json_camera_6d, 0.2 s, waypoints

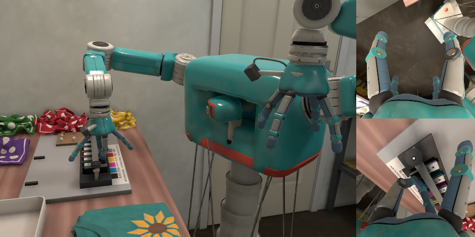R -229 112 945, -2 96 29, -50 -26 82, 0, tips 0 -3 123, 91 0 113, 0 6 123, -91 0 113. L 210 27 558, -3 96 29, -64 -24 73, 126, tips 0 73 123, 73 0 123, 0 -73 123, -73 0 123. Base. Camera 488, 3 -95 -30
{"right": {"position": [-0.229, 0.112, 0.945], "rotation": [-0.865, 0.133, -0.484, -0.502, -0.263, 0.824], "gripper": 0.000, "thumb": [0.000, -0.003, 0.123], "index": [0.091, 0.000, 0.113], "middle": [0.000, 0.006, 0.123], "ring": [-0.091, 0.000, 0.113]}, "left": {"position": [0.210, 0.027, 0.558], "rotation": [-0.770, 0.162, -0.617, -0.637, -0.243, 0.731], "gripper": 0.126, "thumb": [0.000, 0.073, 0.123], "index": [0.073, 0.000, 0.123], "middle": [0.000, -0.073, 0.123], "ring": [-0.073, 0.000, 0.123]}, "base": [0.000, 0.000, 0.000]}

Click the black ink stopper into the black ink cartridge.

{"right": {"position": [-0.229, 0.117, 0.948], "rotation": [-0.861, 0.135, -0.491, -0.509, -0.271, 0.817], "gripper": 0.000, "thumb": [0.000, 0.000, 0.120], "index": [0.087, 0.000, 0.116], "middle": [0.000, 0.001, 0.120], "ring": [-0.086, 0.000, 0.116]}, "left": {"position": [0.210, 0.027, 0.558], "rotation": [-0.770, 0.161, -0.617, -0.637, -0.243, 0.731], "gripper": 0.126, "thumb": [0.000, 0.073, 0.123], "index": [0.073, 0.000, 0.123], "middle": [0.000, -0.073, 0.123], "ring": [-0.073, 0.000, 0.123]}, "base": [0.000, 0.000, 0.000]}
